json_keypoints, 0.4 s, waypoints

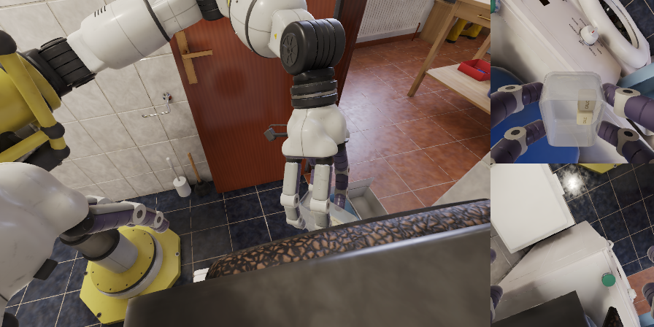R 675 0 226, 0 0 -100, -34 94 0, 202, tips 29 -117 235, 29 116 235, -29 116 235, -29 -116 235. L 883 348 103, 33 -36 -87, 5 93 -37, 70, tips 29 48 234, 29 -48 234, -29 -48 234, -29 48 234. Camera 905 68 566, -40 52 -75, 84 53 -8
{"right": {"points": [674.7, -0.2, 345.7, 712.0, -104.4, 225.5, 637.4, 104.3, 225.8], "thumb": [29.5, -116.6, 234.7], "index": [29.5, 116.4, 234.7], "middle": [-29.5, 116.3, 234.7], "ring": [-29.5, -116.4, 234.7]}, "left": {"points": [843.1, 392.3, 207.6, 885.2, 390.0, 86.7, 881.1, 306.9, 120.0], "thumb": [29.5, 47.6, 234.0], "index": [29.5, -47.6, 234.0], "middle": [-29.5, -47.6, 234.0], "ring": [-29.5, 47.7, 234.0]}}

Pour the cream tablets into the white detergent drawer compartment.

{"right": {"points": [674.7, -0.1, 345.6, 712.0, -104.4, 225.5, 637.3, 104.4, 225.7]}, "left": {"points": [857.0, 430.4, 208.9, 892.7, 410.6, 90.0, 908.4, 348.6, 128.5], "thumb": [29.5, 37.7, 231.9], "index": [29.5, -31.8, 230.6], "middle": [-29.5, -31.8, 230.6], "ring": [-29.5, 32.0, 230.6]}}
